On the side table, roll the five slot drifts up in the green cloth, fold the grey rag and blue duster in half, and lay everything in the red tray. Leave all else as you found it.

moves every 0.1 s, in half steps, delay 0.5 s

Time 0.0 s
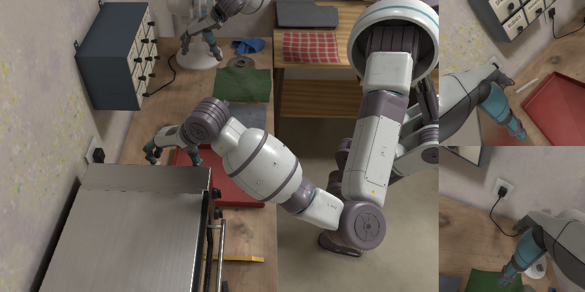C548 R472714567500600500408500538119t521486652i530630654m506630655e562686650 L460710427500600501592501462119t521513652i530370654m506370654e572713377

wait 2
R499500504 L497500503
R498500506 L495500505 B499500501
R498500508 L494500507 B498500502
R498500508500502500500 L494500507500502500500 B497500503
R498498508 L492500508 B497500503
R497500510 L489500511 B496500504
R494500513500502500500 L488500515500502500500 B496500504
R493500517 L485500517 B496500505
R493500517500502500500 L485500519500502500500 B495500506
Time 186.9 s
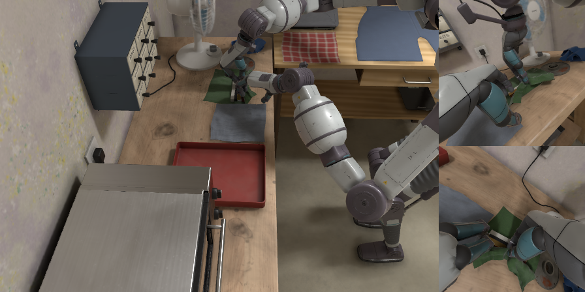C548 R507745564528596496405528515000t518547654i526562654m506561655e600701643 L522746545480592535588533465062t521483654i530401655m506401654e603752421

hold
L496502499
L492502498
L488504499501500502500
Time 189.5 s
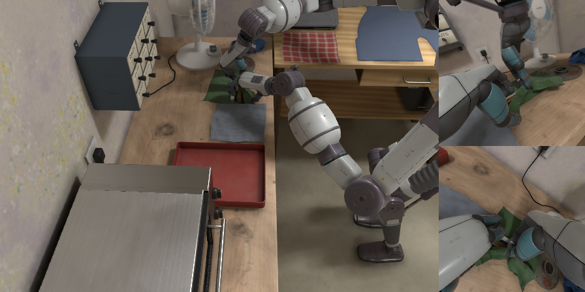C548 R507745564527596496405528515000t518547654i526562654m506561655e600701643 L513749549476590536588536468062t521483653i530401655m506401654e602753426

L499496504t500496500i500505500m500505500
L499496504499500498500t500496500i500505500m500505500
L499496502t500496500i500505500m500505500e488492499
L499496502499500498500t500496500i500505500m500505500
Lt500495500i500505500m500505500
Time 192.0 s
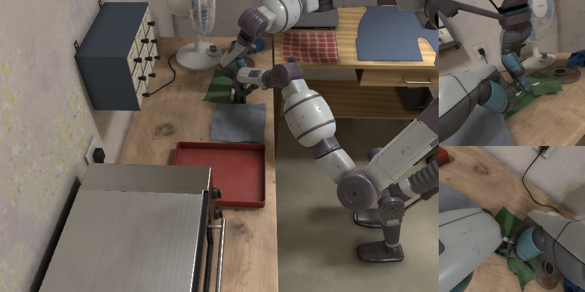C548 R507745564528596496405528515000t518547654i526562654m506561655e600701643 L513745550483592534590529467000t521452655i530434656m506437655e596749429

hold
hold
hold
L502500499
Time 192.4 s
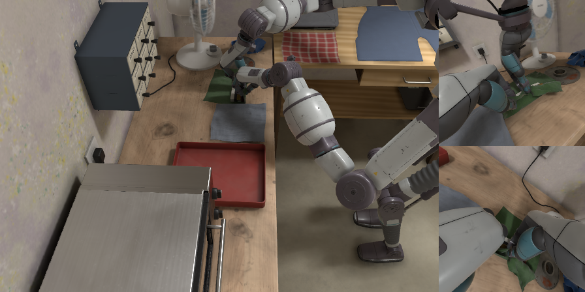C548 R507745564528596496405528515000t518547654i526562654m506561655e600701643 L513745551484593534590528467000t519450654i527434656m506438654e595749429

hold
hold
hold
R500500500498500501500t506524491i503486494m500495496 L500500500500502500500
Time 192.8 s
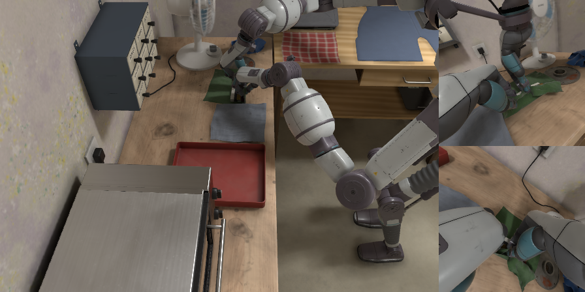C548 R507745564528596496405528515000t518547654i526562654m506561655e600701643 L513745551484593534590528467000t522449654i533435656m506439654e595749429

R502500501496500505500t504505497i503503500m500510500 L498500499
R504500501495500509500t503483499i502524501m500526500
R506500502493500511500t502474500i500528501m500531501 L498500501502502499500
R506500502490500514500t501474501i500523500m500522500 L496500501
R508502502489500516500t500487500i500513499 L494500498502504499500
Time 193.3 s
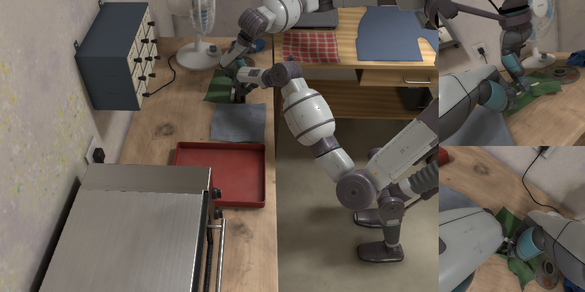C548 R507745564527596495405528515000t518547654i527562655m506561655e600701643 L513745550484593534590528467000t522449654i533435656m506439654e596749429

R507502504489500518500 L494500498
R508502502487500517500 L494502498502504501500
R508502502487500517500 L494502500502504499500
R508502502489500518500 L494502500502502499500
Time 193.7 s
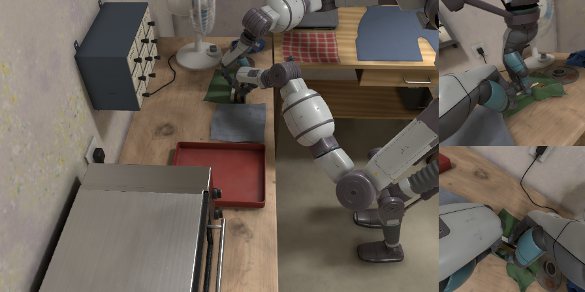C548 R508745564519598490403521514043t521526654i530588656m505591655e605703647 L512745551485593535590527466000t522449654i533435656m506439654e595749429

R510502503489500518500 L494500498504502499500
R510504503487500517500 L496502499
R510506503487498517500 L494500498502504499500
R508508502489498516500 L494500500
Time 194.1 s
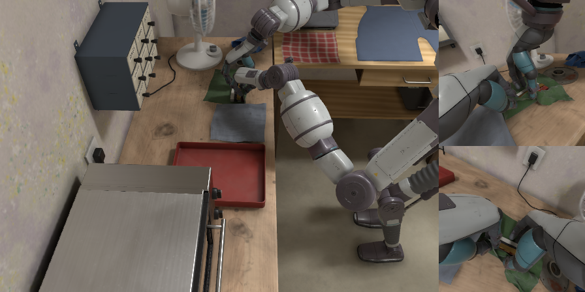C548 R509745564507598482401509512051t521522653i529594655m506593655e613704652 L511745550487592536589527463000t522449654i533435656m506439654e595748427

R508508502489496516500 L494500498502504499500
R508510502487496517500e542500520 L494502498
R509510505487496517500 L494502498502504499500
R512510503489496518500 L496502501
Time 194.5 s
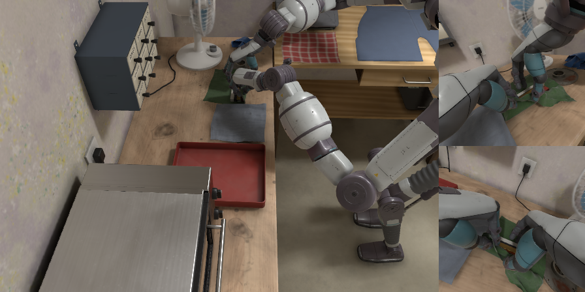C548 R510746564495596474401497512051t521522653i529594655m506593655e622706656 L510745551488591539589527462000t522449654i533436656m506439654e595748427

R510510503489498516500 L496502499502502501500
R506508502492498512500 L496500501502502501500
R504506501494498509500 L496502499502502499500t501479492i496515494m500504498
R502504501496498507500 Lt500486495i496511496m500502499
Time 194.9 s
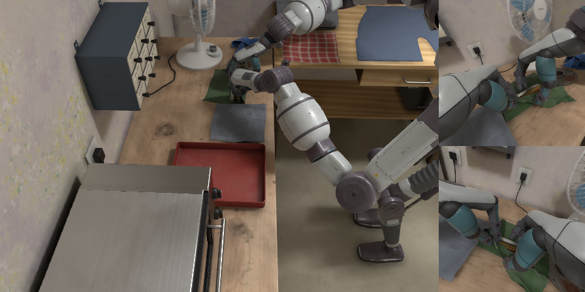C548 R511747564484593466401486510051t521522653i529594655m506593655e631706660 L509745550490591540588527460000t522449654i533436656m506439654e594747426

Li497511496
hold
R500500500
hold
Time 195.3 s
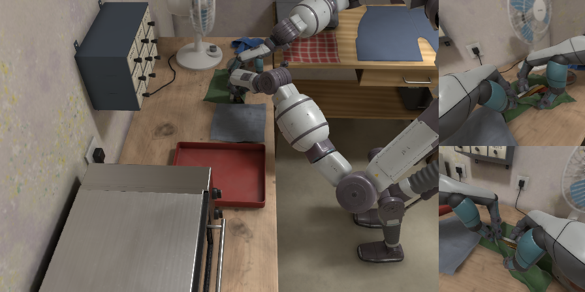C548 R512749564476589461403478509051t521522653i529594655m506593655e637708662 L508746550491591541587527459000t522449654i532435656m506439654e594747425

hold
R501496502 L499500504499502502500t501494498i500503499m500495501
R505490504501498498500 L500500506498504506500t501512500i500486501m500480502
R509484506503496497500 L502500507496504505500t501522500i500474500m499473503
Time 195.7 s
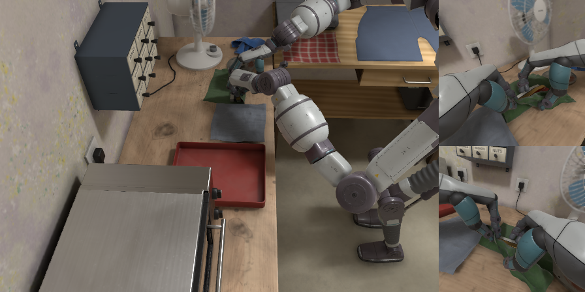C548 R513749565474588460403476509051t521522653i529594655m506593655e638708662 L508746550491590542587527459000t521450654i530435656m506439654e594747425

R512478509503494497500 L503500505496504505500t502526499i500474499m500474500
R517474515505492497500 L503498505496502505500t500519499i500482499
R518472524505492495500 L503500505496502505500i500493499
R519478530507492496500 L505500505496504505500
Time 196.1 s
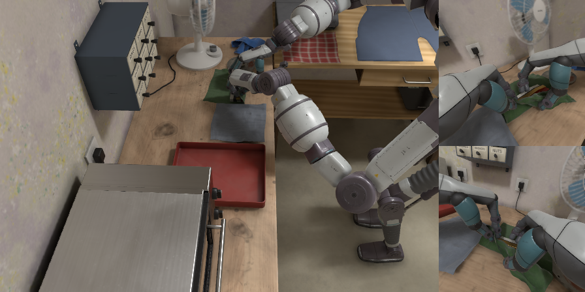C548 R513748565475588460403476508051t521522653i529594655m506593655e639707662 L508746551490591541586529458000t520451654i530433656m506432655e593746425

R515486535509490496500 L505500505496504505500t500501500
R513490537509488498500 L505502505496504507500
R512494539509488498500 L504504507496504507500
R514496541511490499500 L504504507496504505500
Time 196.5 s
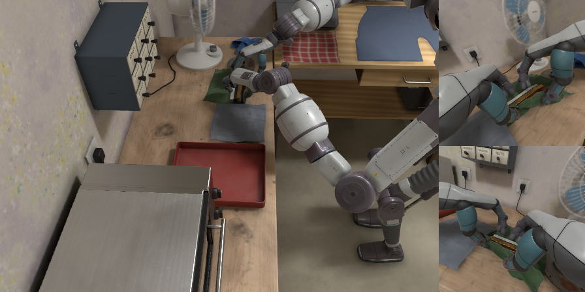C548 R517743568479590462402478503051t521522653i529594655m506593655e640701666 L509746552487591539584531456050t521477653i530407655m506407655e593746425

R514496541509490498500 L506504510496504505500
R511496542509490498500 L506504510496504505500e495494496
R511496542509490498500 L506504510496504505500e495494496
R512494541509490498500 L504504507496504505500e498498499
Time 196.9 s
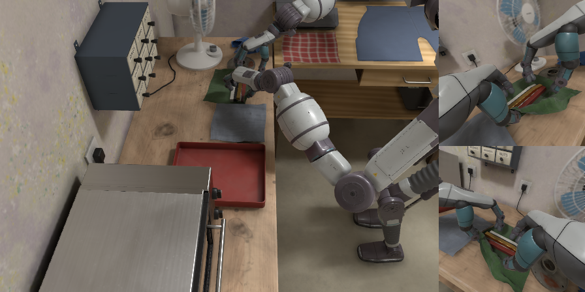C548 R520741576483593467402480494051t521522653i529594655m506593655e644692670 L509746553484592537581533452052t521478653i530407655m506406655e593746425

R514496541509490496500 L504504507496504505500
R512496541511490497500 L506504508496504505500
R512496541511490499500 L508504510496506505500
R511496534509490498500 L508504515496506505500
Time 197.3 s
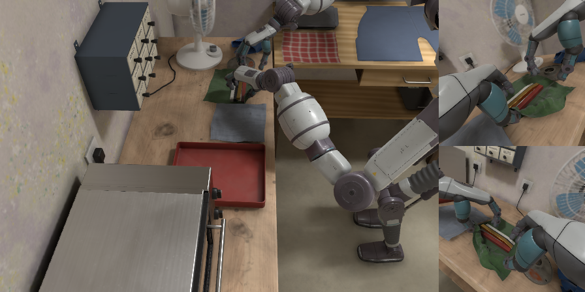C548 R523740585486595472403481485051t521522653i529594655m506593655e648685673 L511747555481592535578535449052t521478653i530407655m506406655e592745425

R511498530507492498500 L505502518496504505500
R506500522504494499500 L507502521495504505500
R504500518502496499500 L507504521495504503500
R502500509502498499500 L506502522498504501500
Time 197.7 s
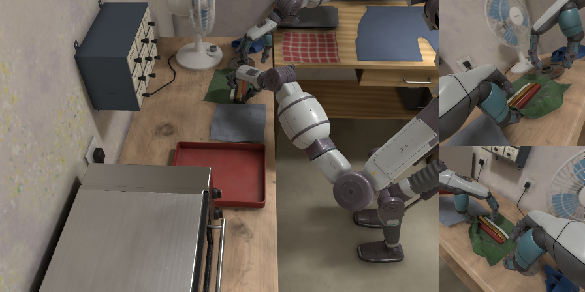C548 R526739593489597479404484477051t521522653i529594655m506593655e652680676 L512748557479592533575537445052t521478653i530407655m506406655e592745425

R501498502 L505502526
L505500528
L502500530
L501500527
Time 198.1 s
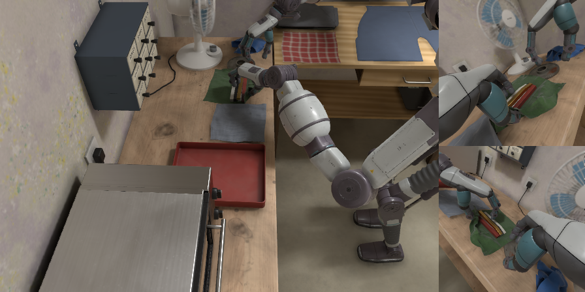C548 R527739599491598482405486471051t521522653i529594655m506593655e654677677 L513748561477592531572538442052t521478653i530407655m506406655e591745428

L503502528500502500500
L505500528
L503500528
L503500519
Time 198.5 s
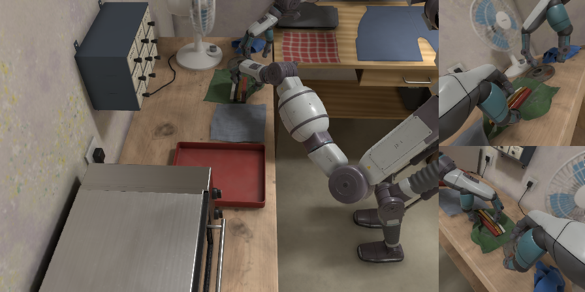C548 R528739599491598482405486471051t521522653i529594655m506593655e654676677 L514748566477592531571538441052t521478653i530407655m506406655e590746433

hold
hold
R500500500
hold
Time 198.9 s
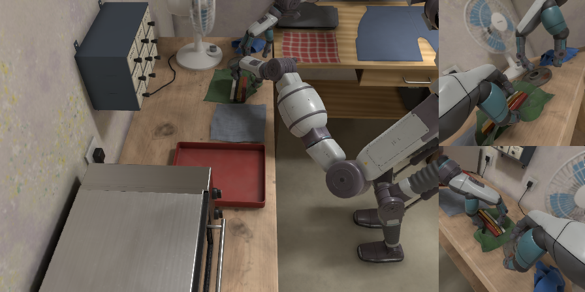C548 R527739599491598482405486471051t521522653i529594655m506593655e654676677 L515748572477592531571537440052t521478653i530407655m506406655e589746438

hold
hold
hold
R501502496496502501500t500504500i500497500m500497500
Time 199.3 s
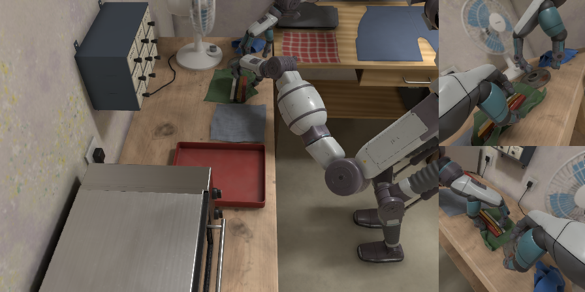C548 R527739599491598482405486471051t521522653i529594655m506593655e654676677 L515748573477592531571538440052t521478653i530407655m506406655e589746439

R503504490492504500500t500506500i500495500m500495500
R505506483488508499500i500495500m500495500
R504508476486510498500i500498500m500499500
R505510472482512497500t501510498i500494499m500497499
R506510469478516498500t500501500i500499500m500499500e504502501
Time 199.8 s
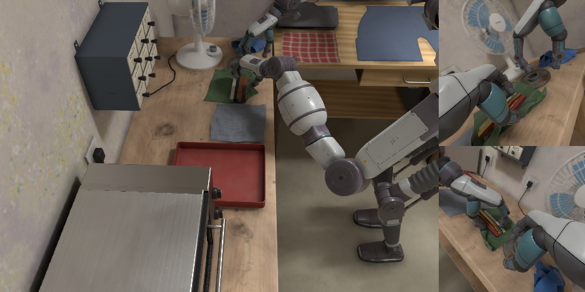C548 R527739599491598482405486471051t521522653i529594655m506593655e654676677 L515748573477592531571538440052t521478653i530407655m506406655e589746439

R509514467476516498500t500506499i500495499m500497499 Le495494495
R508516469478516498500t499496501i500502500m500501500
R506524471482512499500
R504532476490508499500
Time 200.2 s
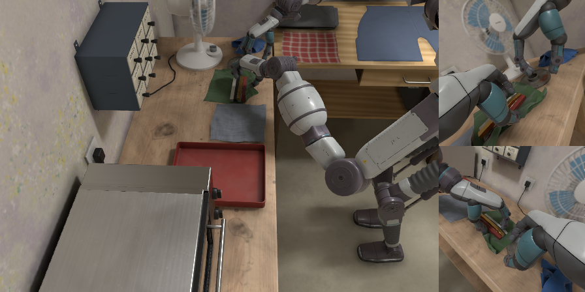C548 R528740596491596475404485477040t521528653i529589655m506588655e655677677 L515748573477592531571538440052t521478653i530407655m506406655e589746439

R500532484t500498500
R501530490498500499500
R500524494
R501518496
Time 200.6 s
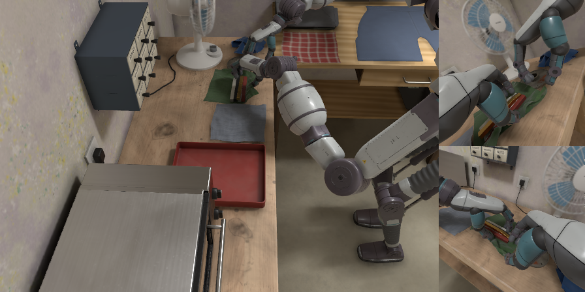C548 R530743588488591460402484492035t521531653i529586654m506587654e655680676 L515748573477592531571538440052t521478653i530407655m506406655e588745439

hold
hold
hold
R498500499t500501500m500499500
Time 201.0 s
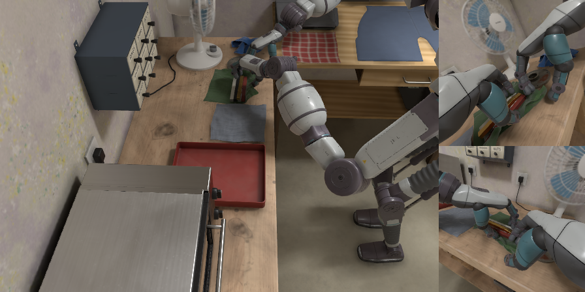C548 R530749584488589457401484495039t521528653i529588654m506588654e654684675 L515748573477592531571538440052t521478653i530407655m506406655e588745439

Rt500505500i500497500m500496500
R498500499502500501500
Rt500504500i500497500m500496500
R500500500502500499500t500503500i500497500m500496500
R500500500t500503500i500497500m500496500
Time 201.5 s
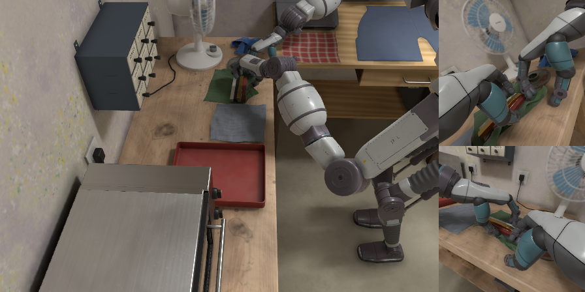C548 R530751584488589457401484495039t521528653i529588654m506588654e654684675 L515748573477592531571538440052t521478653i530407655m506406655e588745439

R498500499t500503500i500497500m500496500
Rt500503500i500497500m500496500
R498500499502502501500t500503500i500497500m500496500
Rt500504500i500497500m500496500
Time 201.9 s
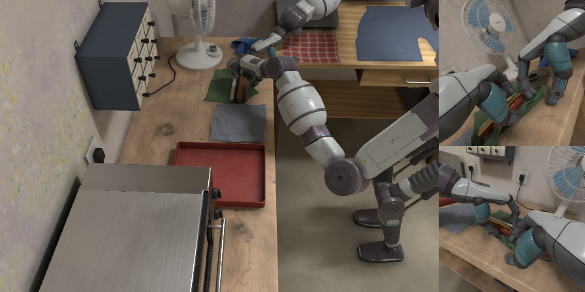C548 R530751584488590457401484495030t521533653i529585654m506583654e654685675 L515748573477592531571538440052t521478653i530407655m506406655e588745439

R500500500502500499500t500504500i500497500m500496500
R500500500t500504500i500497500m500496500
R498500499t500504500i500497500m500496500
Rt500504500i501497500m500496500
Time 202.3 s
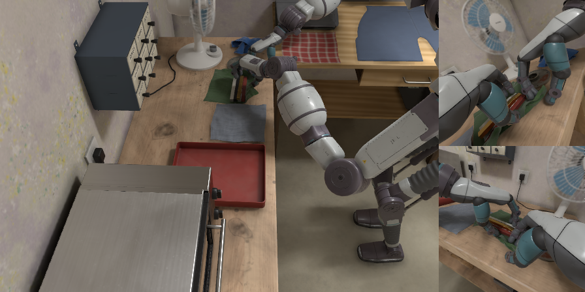C548 R529751584488590458401485495022t521537653i529581654m506578654e653685675 L515748573477592531571538440052t521478653i530407655m506406655e588745439

R498500499502500499500t500504500i501497500m500495500
Rt500504500i500496500m500495500
Rt500504500m500495500
Rt500504500i500496500m500495500
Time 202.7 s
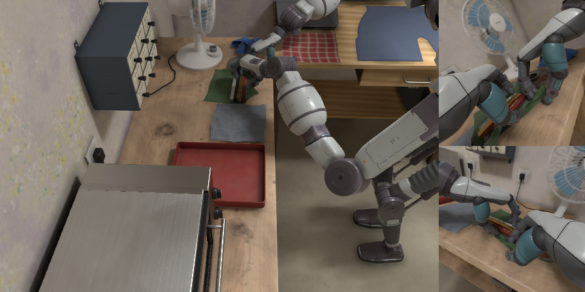C548 R529751584489591459401485495013t522541653i529577654m506573654e653685674 L515748573477592531571538440052t521478653i530407655m506406655e588745439

Rt499504500i500496500m500495500
Rt499504500i500496500m500495500
Rt500505500i500496500
R500502500t500505500i500496500
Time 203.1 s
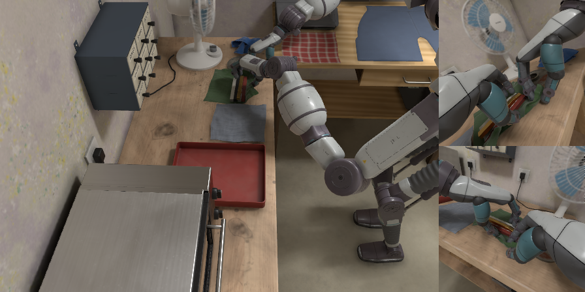C548 R529751584489591460401486495003t522546653i530573654m506568654e652686674 L515748573477592531571538440052t521478653i530407655m506406655e588745439

Rt500506499i500495500
Rt500502499i500494499
Ri500494499
Rt501511496i499493497m501496498
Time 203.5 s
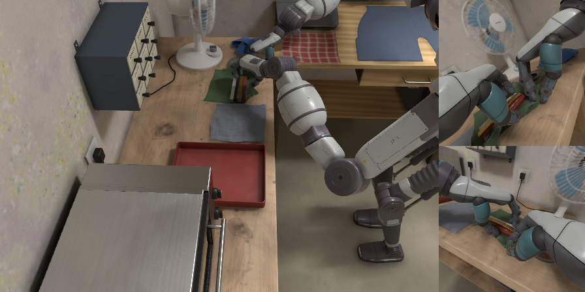C548 R529751584489591460401486495000t521550654i530569654m506563655e652686674 L515748573477592531571538440052t521478653i530407655m506406655e588745439

R500502500502502501500t502521493i499489495m501494497
R500500500504502499500t503529489i499484492m501491495
R498498499i499483493
R498496499504500501500t503525490i499484493
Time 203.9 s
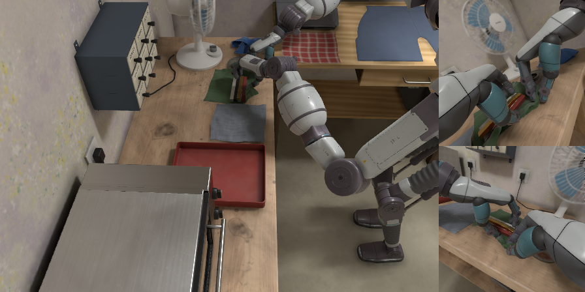C548 R529751584489591461401486495000t521550654i530567656m505563655e652686674 L515748573477592531571538440052t521478653i530407655m506406655e588745439

Rt502517494i499488496m500494497
Rt501513496i500491497m500495498
hold
hold
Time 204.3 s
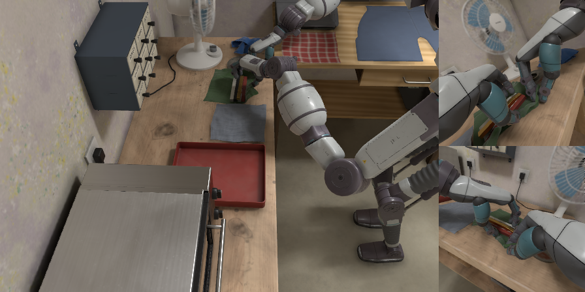C548 R529751584489592462401486495000t521552654i530567655m506562655e652686674 L515748573477592531571538440052t521478653i530407655m506406655e588745439

R498498499501500498500 L499500498
R498496499 L498500493500496500500
R496494499502500501500 L497500489501494498500
R496492499 L499502487501492496500
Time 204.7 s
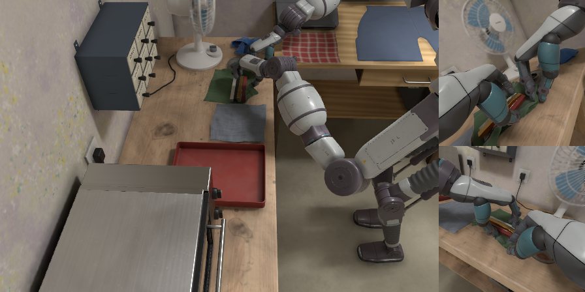C548 R529750584488592463401486495000t521551654i531567655m505562655e652686674 L515748573477592531571538440052t521478653i530407655m506406655e588745439

R494488498502498501500 L500502485501492496500
R494486498502498499500 L500502485504492495500
R492488498502498499500 L495502480504490495500
R492488498 L494500476503488497500
R492488498502498501500 L495500472504488499500
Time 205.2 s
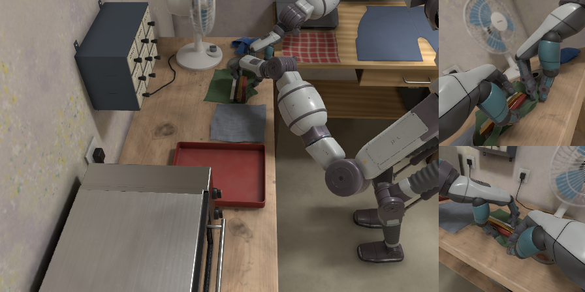C548 R528749584489593464401486495000t522551654i531567655m505562655e651686674 L514748571477592531573537443052t521478653i530407655m506406655e589746438

R490488497504496501500 L497500472504488499500
R489490495 L495500472502488499500
R489492495504498499500 L493498471503488497500
R488492497504498499500 L495502472505490497500
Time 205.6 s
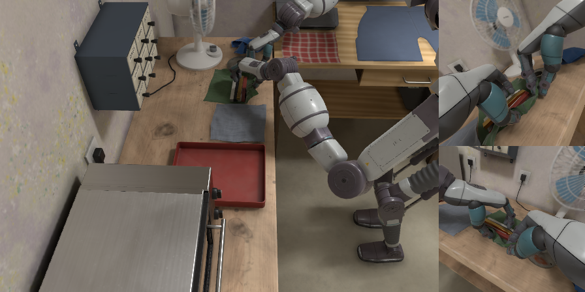C548 R527747583490593466401487493000t521551654i531567655m505562655e650686674 L514749568478593531578535449052t521478653i530407655m506406655e592748437

R486492496504498501500 L495502474504490499500
R488496497504498501500 L496500478502490499500
R490496497504498501500 L496500482502492499500
R492498498 L497500487502494501500
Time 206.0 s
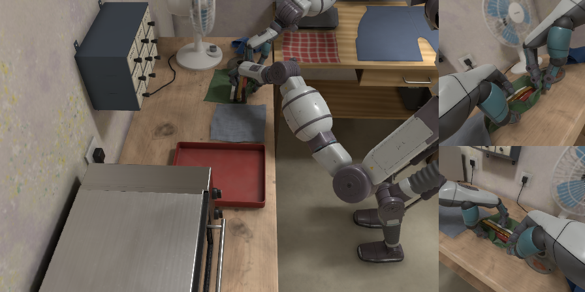C548 R525744583490594467401486491000t521551654i531567655m505562655e647686673 L513748562477592532583536457052t521478653i530407655m506406655e596751435

R494498498502500501500 L499500489
L500500494500498500500
hold
hold
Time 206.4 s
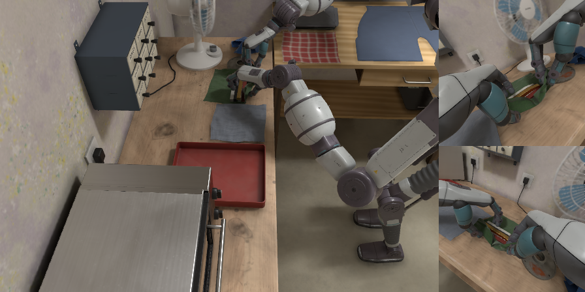C548 R522743582491595470401487489000t521551654i531567655m505562655e645687672 L512749556476591533586536464052t521478653i530407655m506406655e599753434

hold
L500498500t500498500i500502500m500502500
L502498499501500498500t500495500i500505500m500505500
L503496497t500495500i500505500m500505500
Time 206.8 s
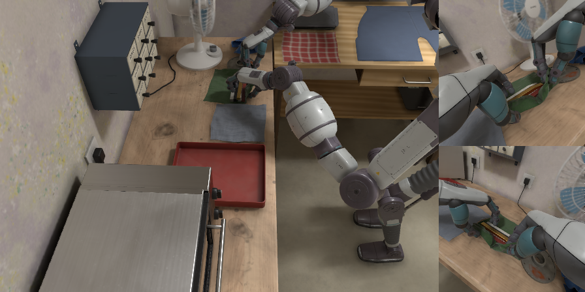C548 R521743582490595471402487489000t521551654i531567655m505562655e644688672 L511749554475591533587536466052t521478653i530407655m506406655e600753433

L504496495499500498500t500495500i500505500m500505500
L504494493499500496500t500496500i500505500m500505500
L504494495499500496500t500496500i500505500m500505500
L504496495t500496500i500506500m500505500
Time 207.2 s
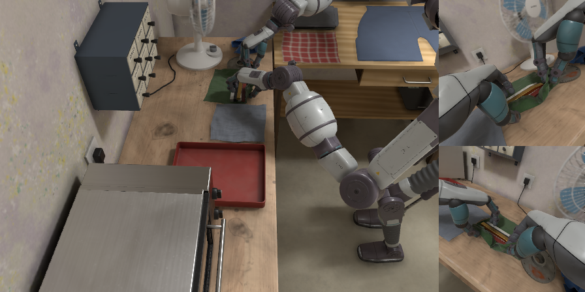C548 R521743582490595471402487489000t521551654i531567655m505562655e644688672 L512748554476591533587536466048t521476653i530409655m506408655e600753433

L504496495499500498500t500496500i500506500m500505500
L503496497t500496500i500506500m500505500
L502496499499500496500t500496500i500506500m500505500e491494495
L503498497t500496500i500506500m500505500
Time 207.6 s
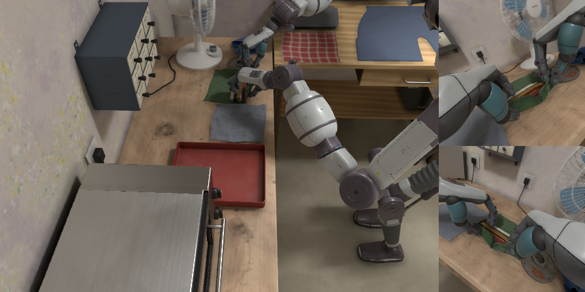C548 R521743582490595471402487489000t521551654i531567655m505562655e644688672 L512747553478592533588533466036t521471653i530416655m506415655e599752432

L503498497499500498500t500496500i500506500m500505500
L503498497499500498500t500495500i500506500m500505500
L503498497499500496500t500495500i500506500m500506500
L503498497499500496500t500495500i500506500m500506500
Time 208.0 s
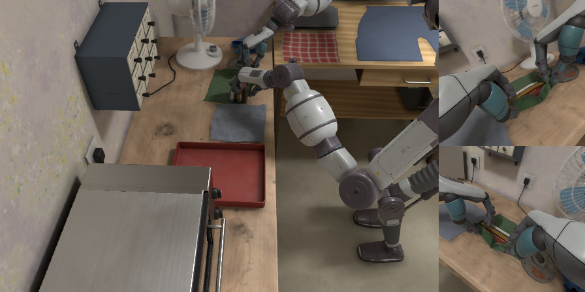C548 R522743582490595471402487489000t521551654i531567655m505562655e644688672 L513747552480592532589531466024t522466653i530423655m506421655e599752432

L503498497499500498500t500495500i500506500m500506500
L501498498499500498500t499495500i500505500m500506500
L501498498499500498500t499495500i500506499m500506500
L501498498499500498500t500495500m500506500
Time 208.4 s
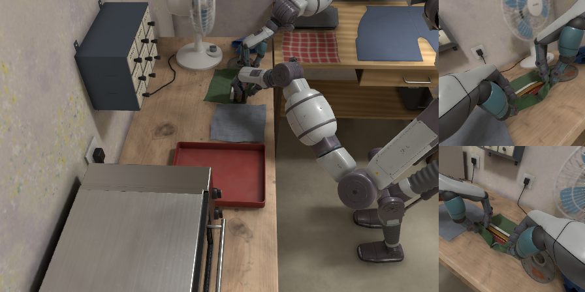C548 R522743582490595471402487489000t521551654i531567655m505562655e644688672 L514746552482593531589529466012t522461653i530430655m506427655e598751431

L501498498499500498500t500494500
Lt500493499
Lt500492499
Lt501489497i499508497m500504498
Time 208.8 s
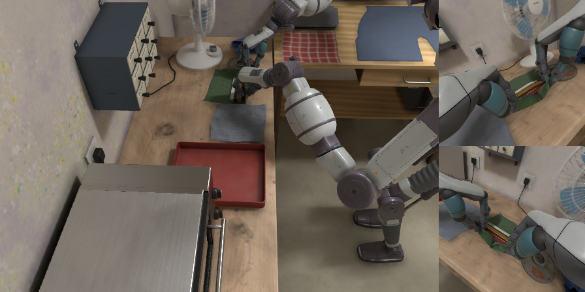C548 R522743582490595471402487489000t521551654i531567655m505562655e644688672 L514746551484594531590527465000t521455653i530437655m506435655e597751431

Lt502481493i499514494m501507496
Lt503474489i498520492m501509495
hold
hold
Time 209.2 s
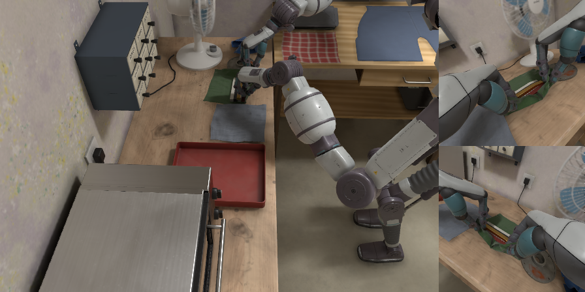C548 R521743582490595471402487489000t521551654i531567655m505562655e644688672 L514746551485594530590526465000t521452654i530436655m506438655e596750431

hold
R498498501 L501500498
R493498502502498501500 L499500498
R491498504 L497498497
R488498505504500501500 L495498496498500499500
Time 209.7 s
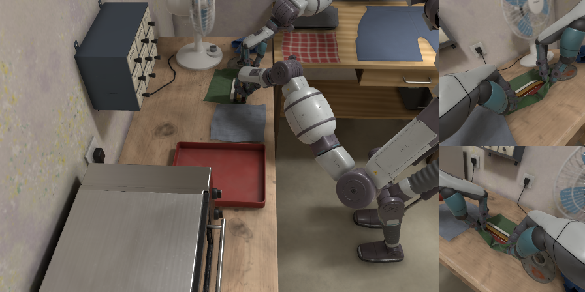C548 R522743582490595471402487489000t521551654i531567655m505562655e644688672 L514746551485594530590526465000t522452654i532438655m506440654e596750431

R486498506504500501500 L493496496
R483498508504498501500 L491496494498500499500
R481498507504498501500 L491498494498498499500
R479500507506498502500 L489500495498498499500
R480502505 L488500497497500497500
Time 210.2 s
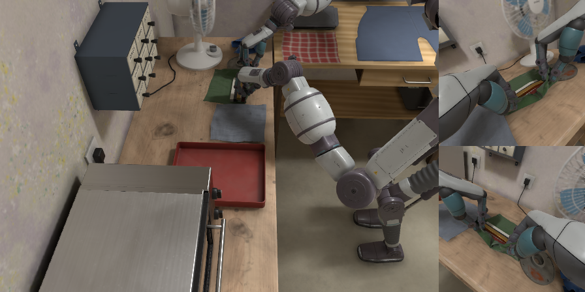C548 R520743583490596472402486488000t521551654i531567655m505562655e643688671 L514746550485594530590526465000t522452654i532438655m506441654e596750431

R482504505504500501500 L488500497
R482508504504500501500 L490500499496500499500
R483510502504500501500 L490502499
R481508501504498501500 L489500501498498499500
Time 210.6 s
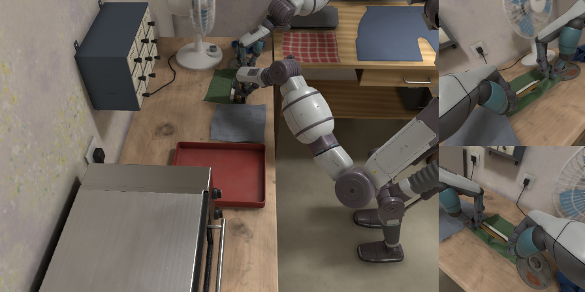C548 R516742584490596475402486486000t521551654i531567655m505562655e640689670 L512745549485595528590525465000t522452654i532438655m506441654e595749431

R481508503504498501500 L490502499498498499500
R483506502504500501500 L492502500496500499500
R487506501 L492502500
R491504502502500501500 L494500500
